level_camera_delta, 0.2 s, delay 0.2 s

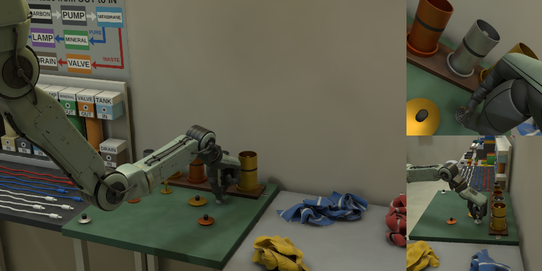R 28 859 1744, 2 100 3, 57 -4 82, 0, tips 19 40 148, 22 66 150, 8 52 86, -13 48 76. Base. Camera 895, -1 36 93, 100 4 0

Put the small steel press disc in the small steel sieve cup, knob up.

R500445501500500500501t501512497i502488496m500500495r500501496 B500500500
